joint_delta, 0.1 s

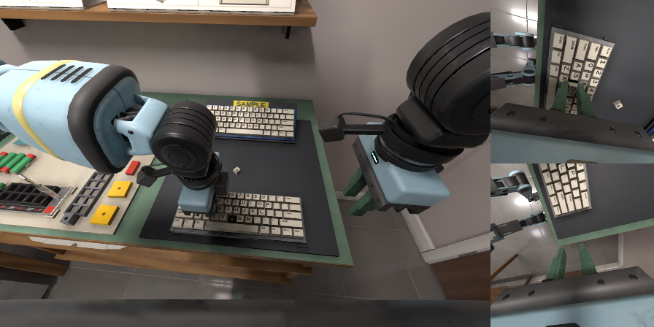R joints 142 50 -91 135 109 -91 0, 356 -185 148, -1 0 -100, 100 -10 -1, 25. L joints 136 27 -104 123 96 -76 -1, 391 76 53, 1 0 -100, 100 -9 1, 17. Torso joints 330. Base. Head 0 51. Camera 214 0 424, 62 0 -78, 0 -100 0

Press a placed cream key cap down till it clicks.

L497499498500495502496496
